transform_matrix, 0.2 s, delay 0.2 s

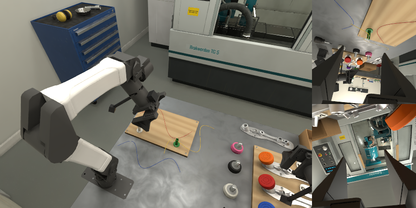R 355 -297 111, 97 5 -24, -3 100 6, 75. L 263 216 158, 6 -55 -83, 99 14 -2, 75. Camera -86 33 648, 64 29 -71, 41 -91 0
right matrix: -0.246 -0.034 0.969 0.355 0.046 0.998 0.046 -0.297 -0.968 0.056 -0.244 0.111; gripper: 0.075
left matrix: -0.123 0.991 0.062 0.263 0.822 0.136 -0.553 0.216 -0.556 -0.017 -0.831 0.158; gripper: 0.075

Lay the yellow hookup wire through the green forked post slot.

done
